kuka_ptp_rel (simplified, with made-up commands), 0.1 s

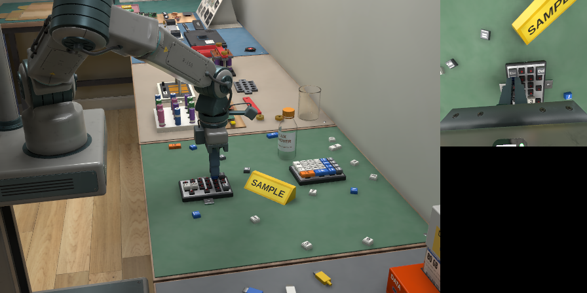R joints -106 -55 -110 127 -69 56 39, 428 -136 40, -1 0 -100, 0 -100 0, 4. Torso joints 478. Base. Camera 249 -1245 652, 15 88 -44, 98 -18 -2

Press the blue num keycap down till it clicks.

PTP_REL {A1 -0.58, A2 -0.58, A3 -0.93, A4 -0.16, A5 -0.87, A6 -0.40, A7 0.45}
GRIP(6.9)
